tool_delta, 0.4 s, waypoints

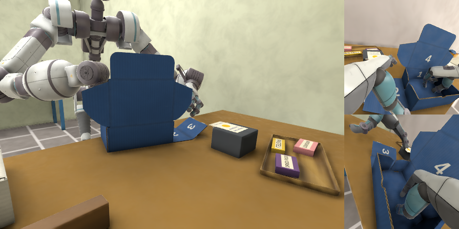R -150 253 681, 1 100 -1, 97 -1 -25, 14, tips 22 33 153, 23 81 154, 9 54 91. L 15 177 805, -63 66 -40, -50 4 87, 119, tips 21 44 130, 29 -160 131, 6 -161 131. Base. Camera 276, 1 24 97, 100 -4 0

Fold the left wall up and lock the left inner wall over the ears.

R500498514500500500501t500499501i500503501m500500501 L499497500500500500500t500501499i500500499m500500501 B500500500
